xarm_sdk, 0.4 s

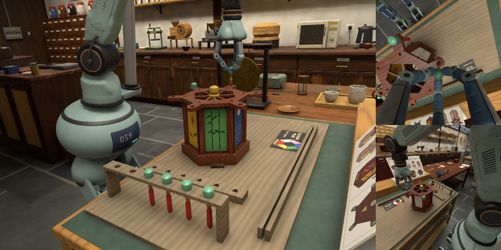R 428 165 1068, -3 -1 -100, 86 51 -3, 15, tips 0 -16 145, 14 8 146, -14 8 145. Base. Camera 802 -658 1212, -53 77 -36, 84 54 -6
arm.set_servo_cartesian([427.8, 165.1, 1068.4, -178.4, -0.6, 120.6])
arm.set_gripper_position(92)
arm.move_thumb(0.0, -15.5, 145.5)
arm.move_index(13.6, 8.0, 145.7)
arm.move_middle(-13.6, 7.7, 145.4)
base.move(0.0, 0.0, 0.0)

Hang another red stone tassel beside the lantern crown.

arm.set_servo_cartesian([427.5, 165.8, 1024.6, -178.4, -0.6, 120.6])
arm.set_gripper_position(4)
arm.move_thumb(0.0, -2.1, 138.6)
arm.move_index(-2.7, -2.7, 135.7)
arm.move_middle(3.1, -0.6, 136.3)
